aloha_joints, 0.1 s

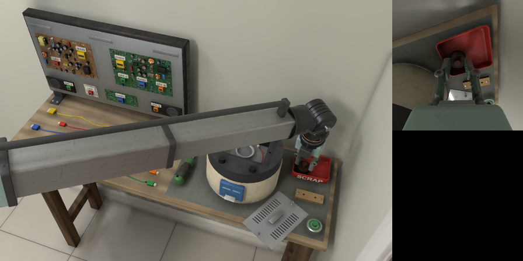R joints 46 80 293 293 5 -73 -35, 795 -746 42, 14 -3 -99, -21 -98 0, 32. Torso joints 707. Base. Camera -15 -709 986, 63 25 -73, 37 -93 0
[0.804, 1.389, 0.293, 0.293, 0.083, -1.274, -0.613, 0.33, 0.707, 0.000, 0.000, 0.000]

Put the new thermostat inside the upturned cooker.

[0.808, 1.411, 0.289, 0.289, 0.079, -1.293, -0.581, 0.33, 0.707, 0.000, 0.000, 0.000]
